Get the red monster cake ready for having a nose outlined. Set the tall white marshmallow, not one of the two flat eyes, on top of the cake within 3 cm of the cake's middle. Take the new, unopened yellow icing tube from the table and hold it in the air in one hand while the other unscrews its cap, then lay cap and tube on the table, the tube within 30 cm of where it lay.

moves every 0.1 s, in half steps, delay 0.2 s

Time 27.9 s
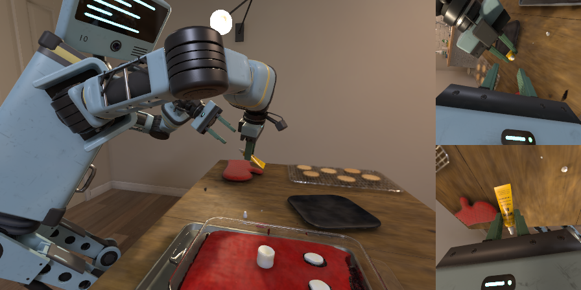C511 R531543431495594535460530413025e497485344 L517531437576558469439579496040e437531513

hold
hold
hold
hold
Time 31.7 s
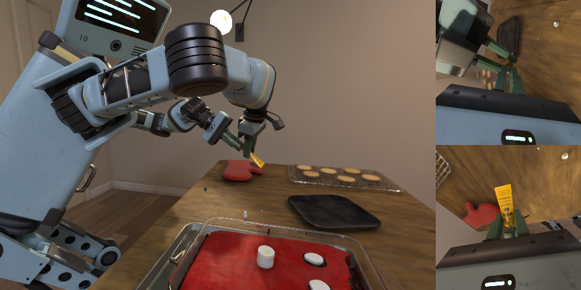C511 R531542432495593536449528419025e497484344 L526538432577556471442581503009e439529508

L500500500421442529500e496518488
L500500500421444529500e499504496
L500500500421444529500e501498503
L500500500421442529500e502498501
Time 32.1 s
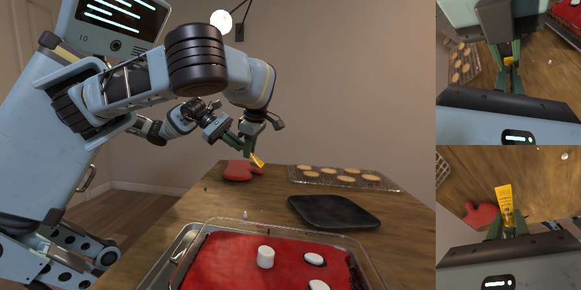C511 R531542432495593536449528419025e497484344 L526538432577556471441548435009e437537503

L500500500421442529500e501500498
L501498498421444529500e499502497
L500500500421444529500e501500498
L500500500420444531500e502496501
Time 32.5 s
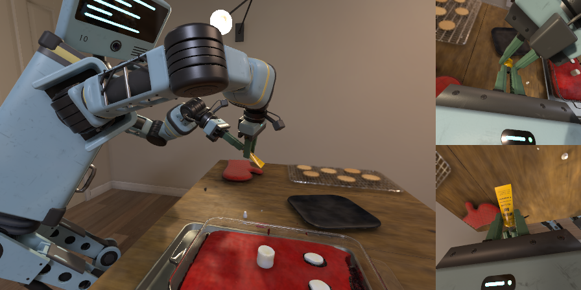C511 R531542432495593536449528419025e497484344 L526538433578556471474487404009e437537503

L500500500422444531500e502496501
L500500500423444529500e501500498
L501500498421442529500e499504497
L501500498421442529500e499504497
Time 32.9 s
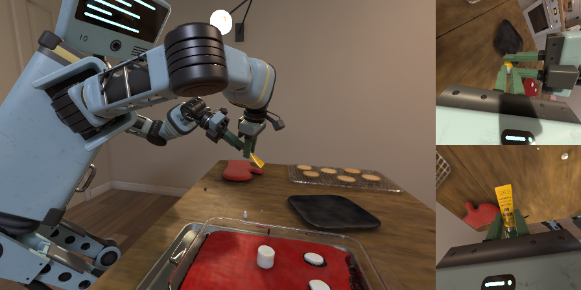C511 R531542432495593536449528419025e497484344 L526538433577556471522434428009e437536503

L500500500424444527500e500502500
L500500500433452524500e503494505
L500500500449464519500e499498502
L500500500473482510500
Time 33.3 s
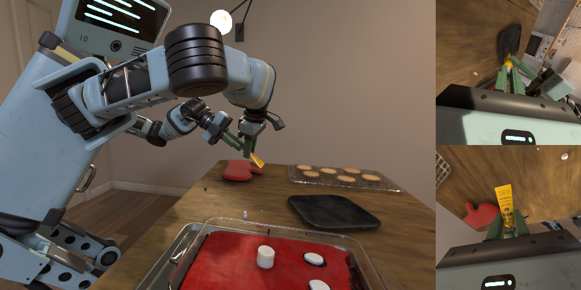C511 R531542432495593536449528419025e497484344 L526538433578556471557418492009e437537503

hold
hold
L501500498500500500512
hold
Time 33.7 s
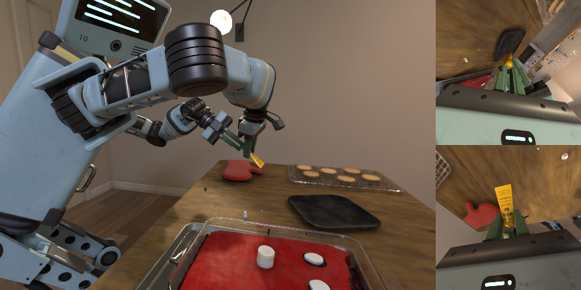C511 R531542432495593536449528419025e497484344 L525538433577556471563425522009e437537503

L500500500
hold
hold
L500500500515512494500
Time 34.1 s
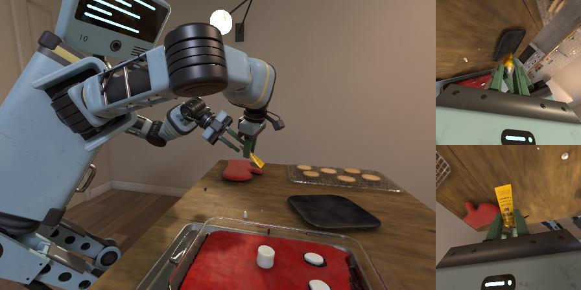C511 R531542432495593536449528419025e497484344 L525538432577556471563425522021e437537502

L500500500536528487500e512456533
L500500500556540478500e515432543
L499500502570548475500
L498500499574554474500
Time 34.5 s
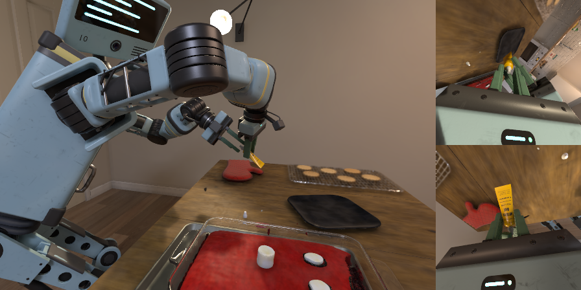C511 R531542432495593536449528419025e497484344 L525538432577556471560420505021e438533506

L500502500574556474500
L500500500575556472500e506436519
L500500500576554473500
L500500500576554473500
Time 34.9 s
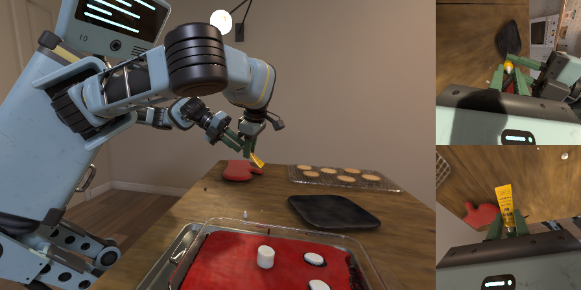C511 R531542432495593536449528419025e497484344 L525538432577556471532425442021e440519512

L500500500576556473500e501434504
Re501506498 L499500502575556472500
L500500500575554472500
L498500499576554473500
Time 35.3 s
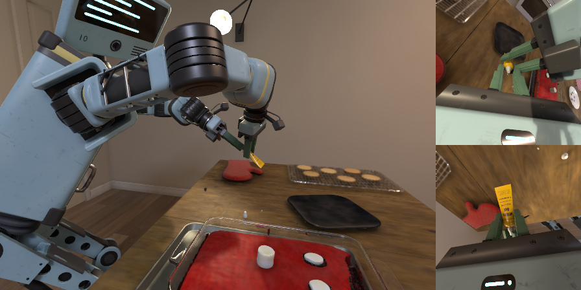C511 R531542432495593536449528419025e497484344 L526538432578556471486470406021e441505513

L498498499576554473500
L500500500576556473500e496454488
L500500500576556475500e499478491
L500500500567550476500e498492499
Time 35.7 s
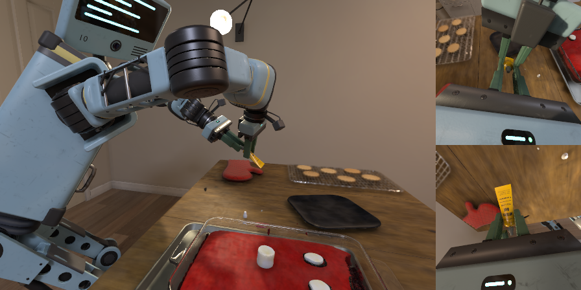C511 R531542432495593536449528419025e497485344 L525538433578556471448531420021e441491511

L500500500558542479500e501498498
L500500500536526487500
hold
hold
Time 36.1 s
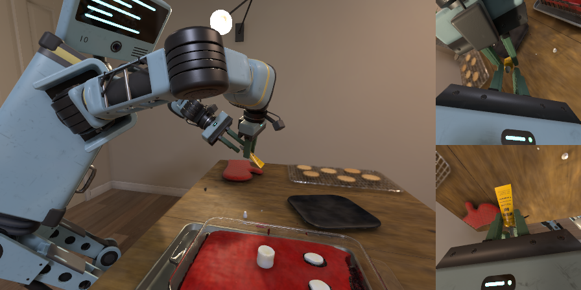C511 R531542432495593536449528419025e497485344 L525538432577556471437572470021e441488510

L500500500500500500495
hold
L500500500500500500495
hold
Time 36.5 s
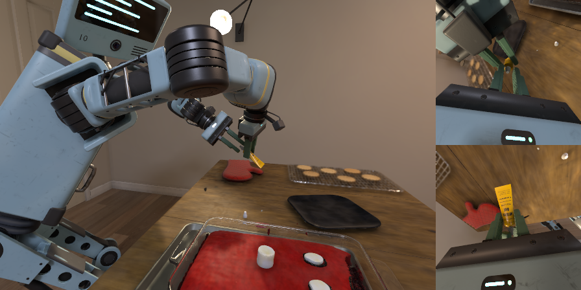C511 R531542432495593536449528419025e497485344 L525538432577556471437575477016e440488510

L500500500500500500497
hold
hold
L500498500483488507500
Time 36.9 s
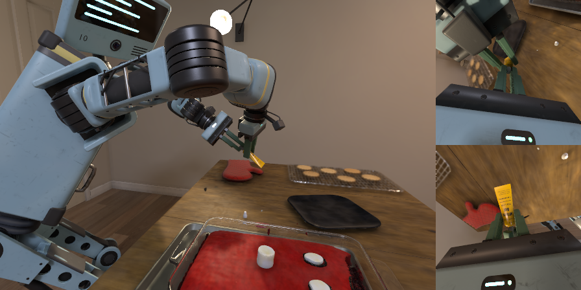C511 R531542432495593536449528419025e497485344 L526538432577556471437575477009e440488510

L500498500461472515497
L500500500441456520500
L500500500426446526500
L500500500420444531500
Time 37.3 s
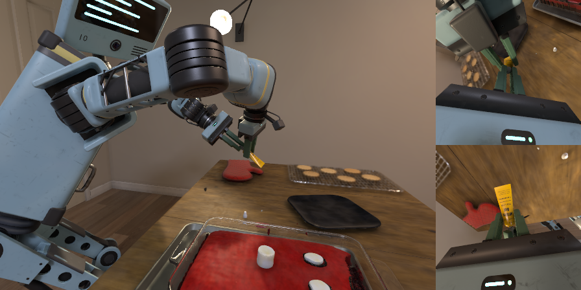C511 R531542432495593536449528419025e497485344 L525538432577556471437567461009e441491511

L500500500418442530500
L500500500418440530500
L499500497419442528500e498562493
L499498497419442528500
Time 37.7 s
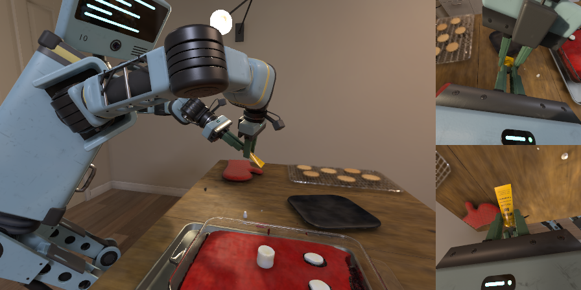C511 R531542432495593536449528419025e497485344 L525538433577557471456514411009e441507514

L501498498418442530500
L501498498418442530500
L500500500419442528500
L500500500419442528500
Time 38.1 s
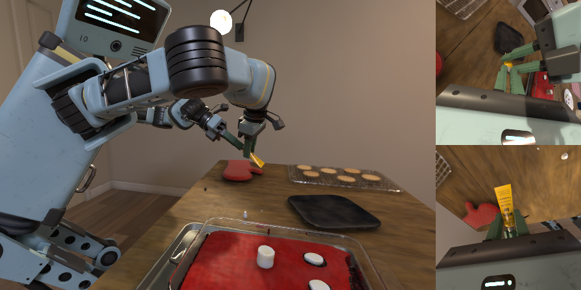C511 R531542432495593536449528419025e497485344 L525538433577556471503451413009e440522511

L500500500421444529500e490550467
L499500497423444529500e493530477
L498498499424444527500e496516488
L498498499428448527500e497508495
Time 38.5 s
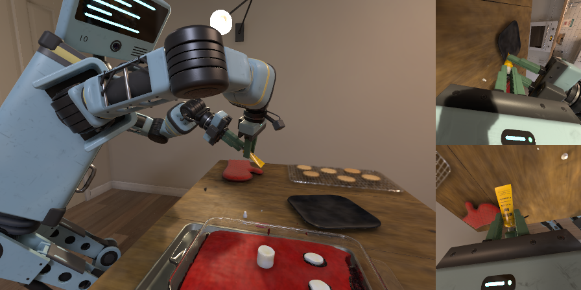C511 R531542432495593536449528419025e497485344 L525538433577556471547418467009e437535505

L497498501437456524500e497508495
L498498499457470515500
L498500499481486506500
hold
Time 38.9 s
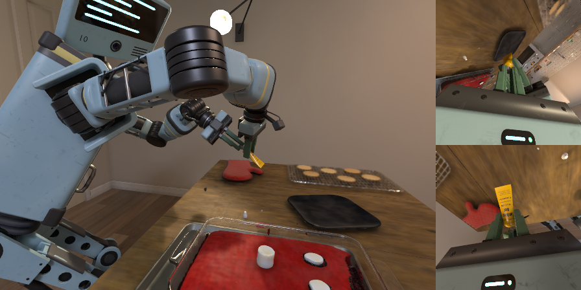C511 R531542432495593536449528419025e497485344 L525538433577556471563430532009e437538503

hold
hold
hold
L490492505
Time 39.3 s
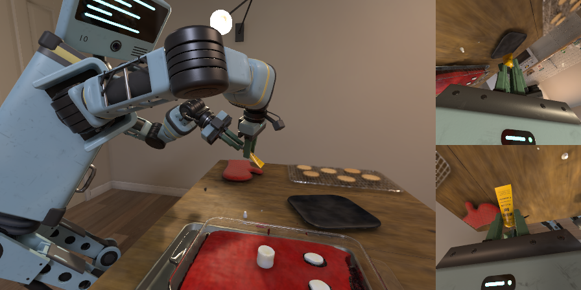C511 R531542432495593536449528419025e497485344 L525538433577556471563435542009e436539501

L478486510
L472490516502500507500
L471504524506500515500
R501504498496498499500 L473520531509500524500e502484520
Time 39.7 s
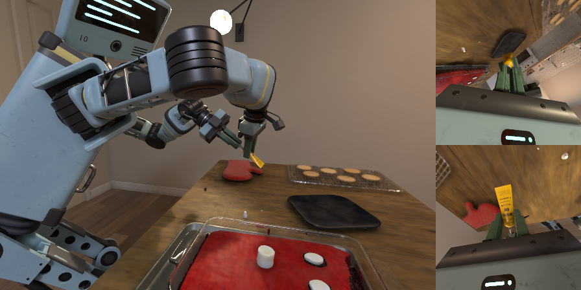C511 R531542432495593536449528419025e497485344 L522536434578556471563434541009e436540503

R499510497493496496500 L475534538512500533500
R499516496487490489500 L476540541513500536500
R501522492482486485500 L476542541513500536500
R502526488478484482500 L476540541513500536500
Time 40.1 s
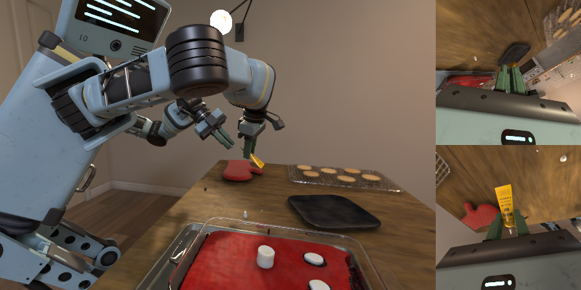C511 R531543432496594533451527417025e497485345 L516540440567570475574444538009e436537507

R501528490477484480500 L476540541513500536500
R501528490477482480500 L474538540513500536500
R501526490477482482500 L474536540514500534500
R504526489477482482500e507496523 L475538538513500536500e508474507
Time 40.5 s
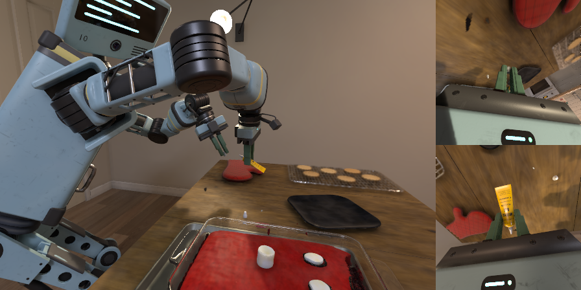C511 R531549430506598518464519409025e498482349 L511549450545588483587462533009e437534508

R502530488478484482500 L478540535511500535500e510468508
R499554485482488485500 L480550535513500532500e503476509
R493580483489492490500 L479564533511500529500e501492503
R493586483492494493500 L483576526509500524500e497510495
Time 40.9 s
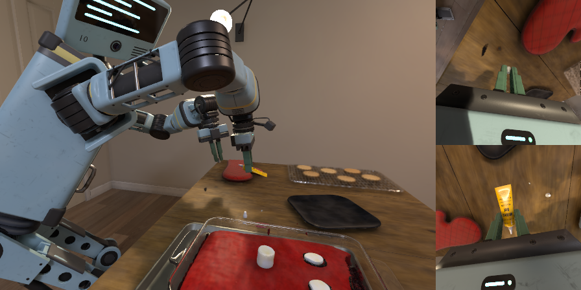C511 R531555427518598502479506403025e500481354 L506558458520598492594483530009e439529509

R495574484494496494500 L489578515506500519500
R497552491497498497500 L494560506
R497534497 L497538501
R498516499 L500518500
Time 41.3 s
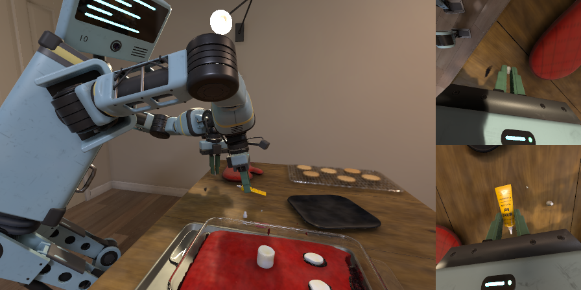C511 R530572424524597496484500401025e502486357 L502573464501600500596499529009e439530508

hold
hold
hold
hold
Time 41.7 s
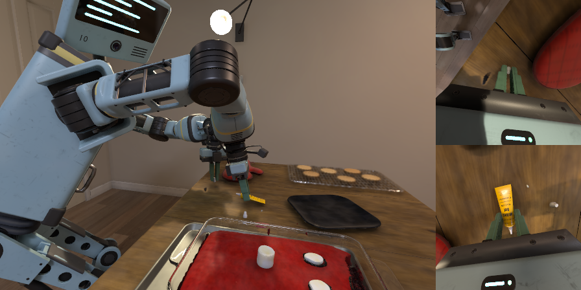C511 R530577423525597496484500401025e503487358 L502579464500600500596500529009e438532507

L500502500
L500508500
L500512500
L500512500
L500510500
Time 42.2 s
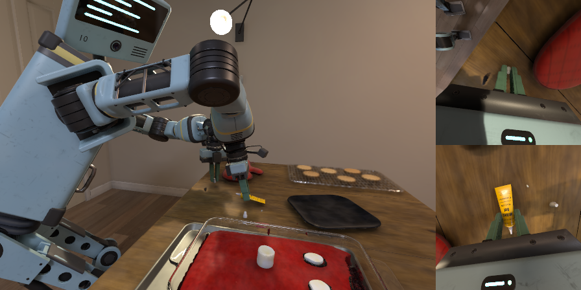C511 R530577423525597496484500401025e503487358 L502580464500600500596500529009e438533507

L500510500
L500500500
hold
hold
hold
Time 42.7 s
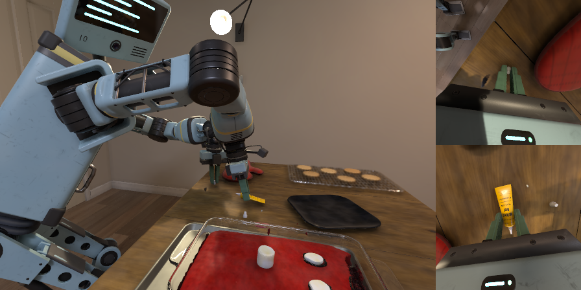C511 R530577423525597496484500401025e503487358 L501581464500600500596500529009e438533507

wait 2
L500500500500500500521
R500506500
R502512501501498498500
R502512501
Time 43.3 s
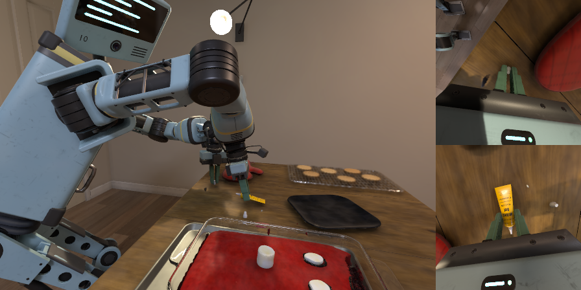C511 R530577423525597496484500401025e503487358 L502581464500600500596500529010e438533507

R502508501500500500521
hold
hold
hold
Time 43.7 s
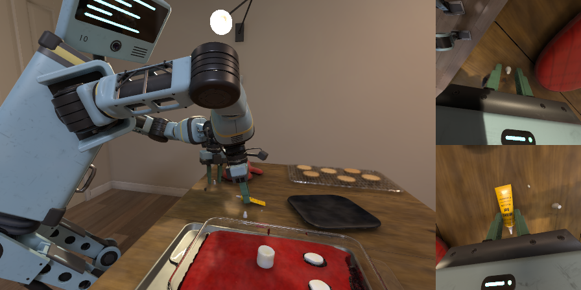C511 R530579423525597496484500401025e504488359 L502581464500600500596500529030e438533507

hold
hold
R498494499 L500486500
R498488499 L500472500500500500540
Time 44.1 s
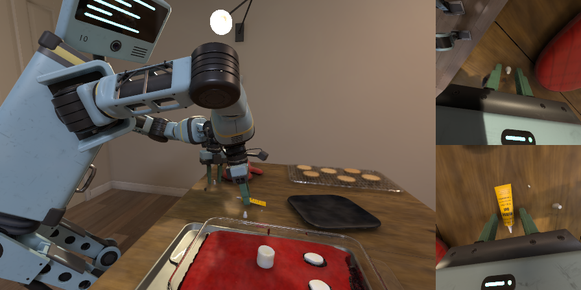C511 R530579424525597496484500401046e504488359 L501581464500600500596500529030e438533507

R497478501 L496454501501502496540
R497468501 L493444502501506492540
R494456500 L492446504499512483540
R487446500500500500540 L488460504500516475540
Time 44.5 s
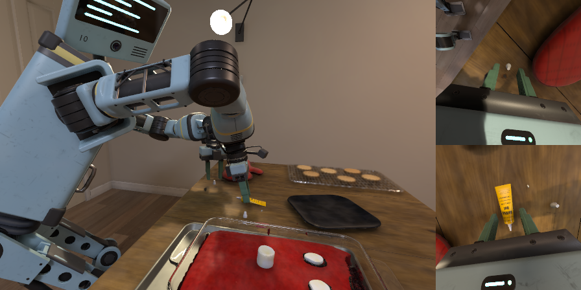C511 R530577424525597496484500401046e503487358 L501575464502600500596498529045e438531508

R480444498500500500540 L486466504499518470536
R473446498500500500540 L484466503499520472500
R470448496500500500540 L485466501501520473500
R468452496499500502530e487484481 L485466501501520473500
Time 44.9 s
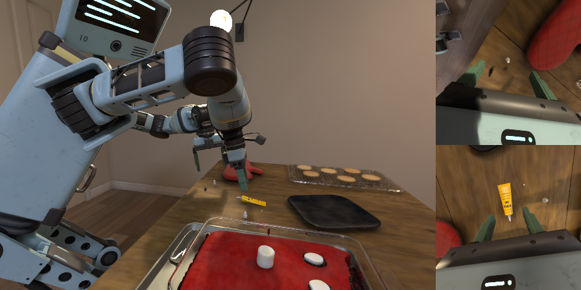C511 R527566423525597496484500401066e501482355 L499565465519598499597481518103e435531518

R472460497e490490484 L485466501499518472500
R480470498 L486470504500516475500
R486480498 L491478501499512483500
R492488497 L496488501499508489500
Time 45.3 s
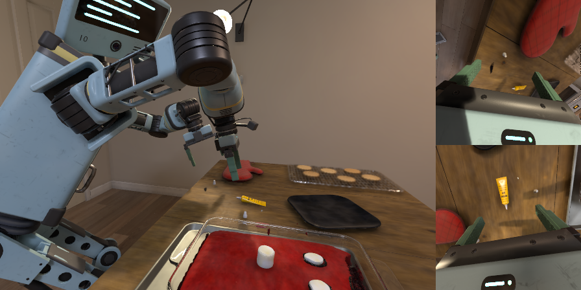C511 R520555422525597496485500401110e498478351 L495557465539592494592461504110e431532527

L498494499
hold
R499500502 L500500500
hold
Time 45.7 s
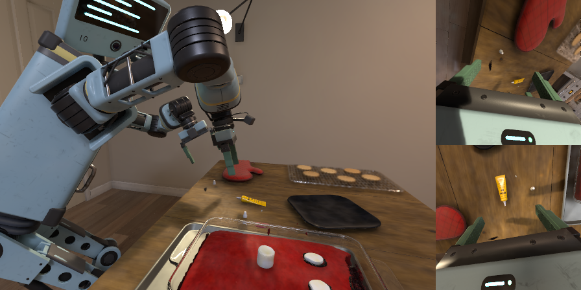C511 R518552422525597496484500401110e497477350 L494554465548587491588452498110e428532531

hold
hold
hold
hold
